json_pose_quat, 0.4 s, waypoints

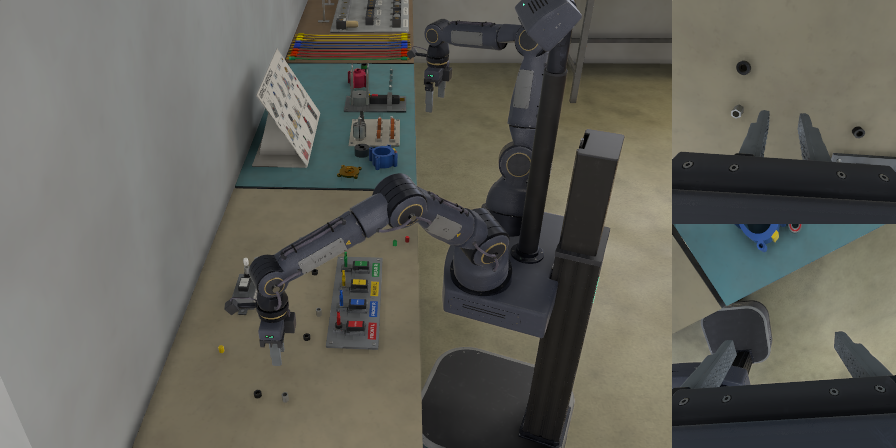R 377 -388 246, 0 0 -100, 0 -100 0, 110. L 386 651 75, 0 -1 -100, 35 -94 1, 32. Base. Camera -231 1576 1177, 37 -74 -57, -90 -43 -3
{"right": {"position": [0.377, -0.388, 0.246], "rotation": [0.000, 1.000, -0.001, -0.001], "gripper": 0.110}, "left": {"position": [0.386, 0.651, 0.075], "rotation": [0.005, 0.984, 0.177, -0.003], "gripper": 0.032}, "base": [0.000, 0.000, 0.000]}

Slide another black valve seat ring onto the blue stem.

{"right": {"rotation": [0.001, 1.000, -0.001, 0.000]}, "left": {"position": [0.407, 0.719, 0.045], "rotation": [0.002, 0.984, 0.177, 0.001]}}
